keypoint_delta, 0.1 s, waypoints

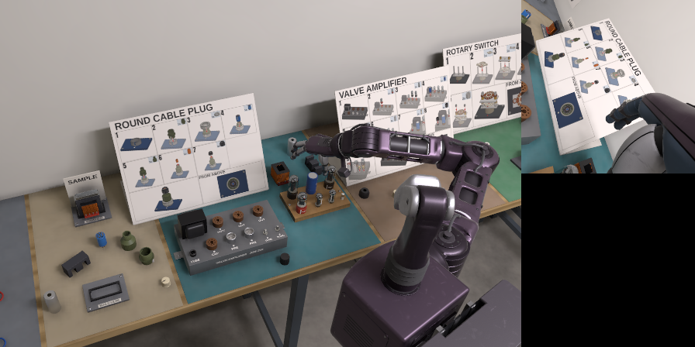R 165 944 1031, -14 95 26, -86 -25 44, 81, tips 13 -8 104, 20 86 105, 5 87 105, -9 34 56, -18 32 52. Base. Camera 1162, 3 69 72, 100 -4 0

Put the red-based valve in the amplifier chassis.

R501530499472493516524507488t500518501i500483501m500482500r500500501l500501498 B500500500
